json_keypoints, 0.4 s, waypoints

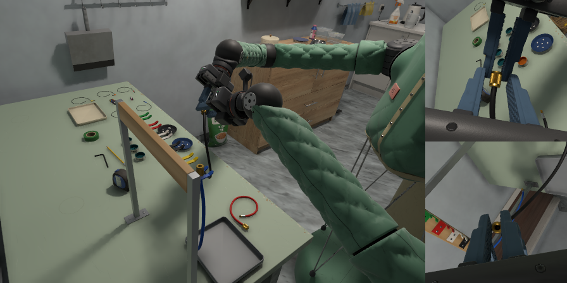R 782 218 321, 25 78 -57, -69 -28 -67, 13. L 768 238 328, 68 -56 -46, -69 -28 -67, 28. Camera 667 927 687, 9 -83 -55, -99 -15 5
{"right": {"points": [752.1, 124.8, 389.8, 793.2, 222.8, 331.8, 770.9, 213.8, 309.9]}, "left": {"points": [685.4, 305.1, 383.3, 751.2, 231.0, 311.6, 783.8, 244.3, 343.6]}}

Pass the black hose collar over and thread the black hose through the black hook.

{"right": {"points": [751.5, 127.0, 390.5, 788.6, 223.4, 328.6, 774.9, 217.9, 315.1]}, "left": {"points": [673.0, 311.1, 392.3, 739.0, 237.2, 320.6, 771.7, 250.9, 352.3]}}
